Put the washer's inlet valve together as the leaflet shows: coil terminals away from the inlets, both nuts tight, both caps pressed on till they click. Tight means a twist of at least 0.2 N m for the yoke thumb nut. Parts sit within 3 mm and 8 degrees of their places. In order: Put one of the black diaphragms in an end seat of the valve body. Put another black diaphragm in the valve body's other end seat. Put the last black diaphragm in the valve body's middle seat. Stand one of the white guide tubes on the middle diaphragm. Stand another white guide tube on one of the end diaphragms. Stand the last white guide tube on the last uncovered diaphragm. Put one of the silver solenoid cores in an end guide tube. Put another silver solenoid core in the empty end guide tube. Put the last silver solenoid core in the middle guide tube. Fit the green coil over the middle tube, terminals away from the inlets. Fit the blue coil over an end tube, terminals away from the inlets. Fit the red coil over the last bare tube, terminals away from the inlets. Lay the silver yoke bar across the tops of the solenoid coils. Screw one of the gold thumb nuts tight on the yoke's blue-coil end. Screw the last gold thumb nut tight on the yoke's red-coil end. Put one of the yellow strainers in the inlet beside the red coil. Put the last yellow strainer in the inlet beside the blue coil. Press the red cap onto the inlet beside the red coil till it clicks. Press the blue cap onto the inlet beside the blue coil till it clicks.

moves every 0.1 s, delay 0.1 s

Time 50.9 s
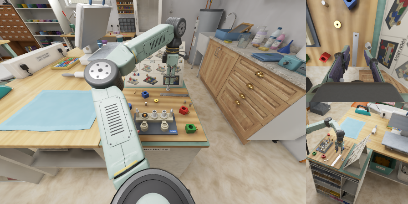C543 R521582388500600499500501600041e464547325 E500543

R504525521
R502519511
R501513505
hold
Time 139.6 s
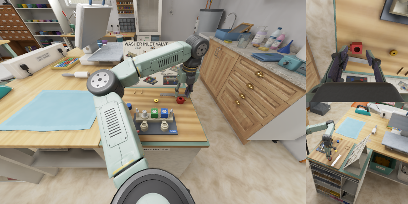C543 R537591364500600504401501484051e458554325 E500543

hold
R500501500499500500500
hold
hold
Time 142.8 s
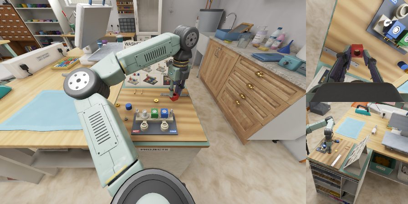C543 R521581354500600501419501441033e444546313 E500543

R456485471499465500500
R456488471499465500500
R456490471499464500500
R457494472499465500500
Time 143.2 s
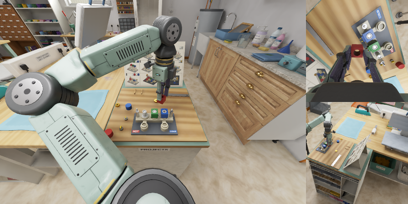C543 R502576341500600501459501409033e430541294 E500543

R461499474499469500500e477496455
R468504478499474500500e481500462
R477507484499481500500e487502472
R486509491499488501500
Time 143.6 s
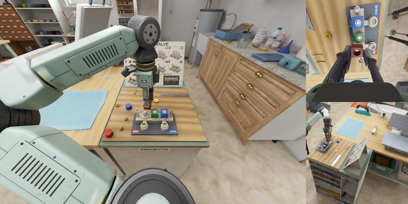C543 R489577332500600501496501400033e421541277 E500543

R493508496
hold
hold
R500500500
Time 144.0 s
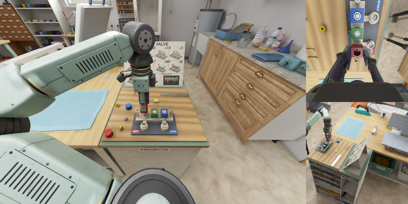C543 R487579331500600500500500400034e420542275 E500543

hold
R500500500500499500500
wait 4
R500501500
R500503500
R500504500
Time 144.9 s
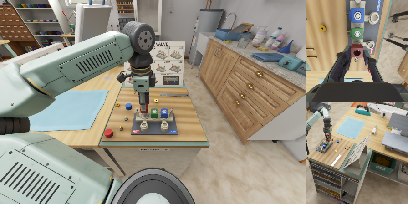C543 R487579331500600500501500400034e420542275 E500543

R500504500
R500504500
R500504500
hold
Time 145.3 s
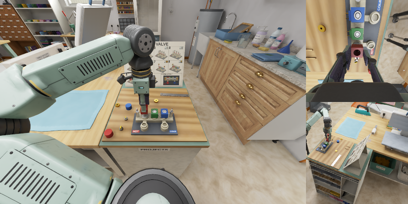C543 R487581331500600500501500400034e420542275 E500543

hold
hold
R500504500
R500508500
R500510500
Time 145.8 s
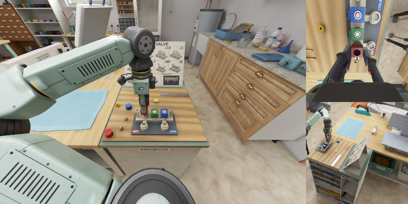C543 R487583331500600500501500400033e419543275 E500543

R500509500
R500508500
R500507500
R500505500
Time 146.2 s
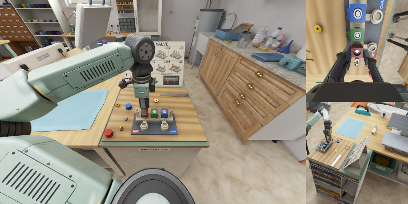C543 R487586331499600500501500400033e419544275 E500543

R500503500500500500510
hold
hold
hold
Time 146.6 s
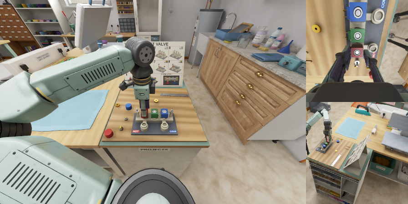C543 R487588331499600500501500400043e419545275 E500543

hold
hold
R503489503
R507478508
R517475519500501500500
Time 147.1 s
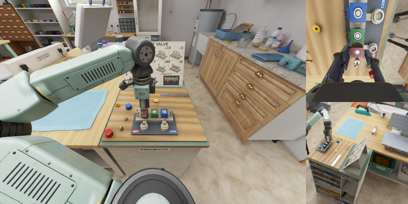C543 R488584332500600500501500400044e421542276 E500543

R526479529e522486533
R533487536500502500500
R535496539
R535503539501502500500e530497540
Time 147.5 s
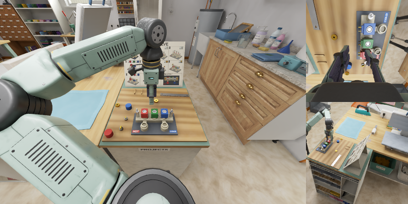C543 R499577344500600499499499400044e432536292 E500543

R535507540e529512546
R535512539501501499500e529517545
R535515539501502499500e531513539
R534518537e533510533
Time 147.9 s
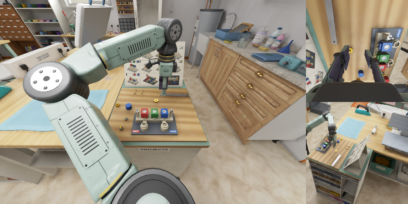C543 R514580361500600499497499400044e445541310 E500543

R533521536501502500500
R530524534
R525525529
R519525522501501499500
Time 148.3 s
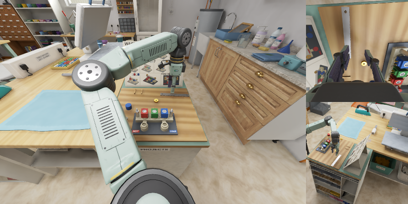C543 R527589376500600499495499400044e459545322 E500543

R512523515
R506518508
R502512503
R500506500501500500500
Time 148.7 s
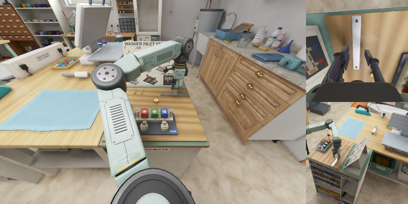C543 R532597381500600499494499400044e462549325 E500543

R500502500
hold
hold
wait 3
R500502500
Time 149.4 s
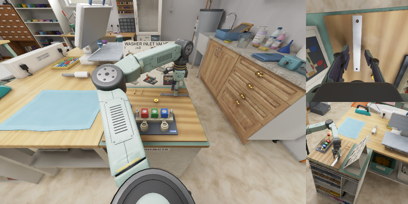C543 R532598381500600500494500400044e461549325 E500543

R500506500
R500509500
R500510500
R500508500
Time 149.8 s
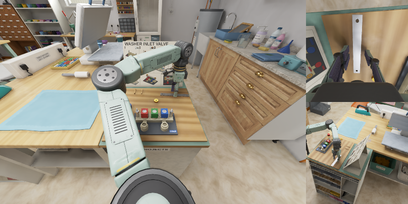C543 R532601381500600500494500400044e461551325 E500543

R500506500
hold
R500501500
R500500500500500500460
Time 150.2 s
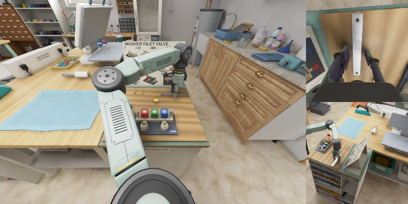C543 R532603381500600500494500400044e461551326 E500543

R500500500500500500460
R500500500500500500460
R500500500500500500461
hold
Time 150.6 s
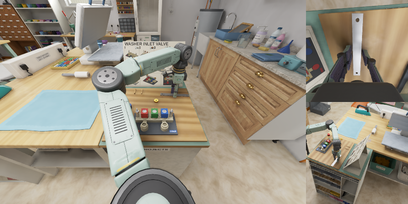C543 R532603381500600500494500400024e461551326 E500543

hold
hold
hold
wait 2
R498489496
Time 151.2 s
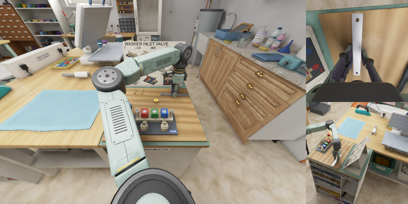C543 R532603381500600500494500400024e461551326 E500543

R494478491
R486469480
R479468470500499500500
R476472464500498500500
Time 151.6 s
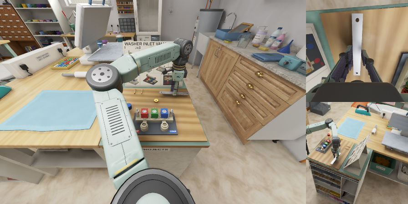C543 R528594375500600501494501400024e454545319 E500543

R473476460e469489473
R472480458499498500500
R471482457
R471484456499498501500
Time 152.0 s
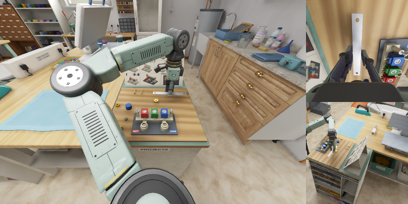C543 R517584358501600502497502400024e441541306 E500543

R471487456498498501500
R472491458e472502467
R474494462499499500500e474506469
R478497468499499500500
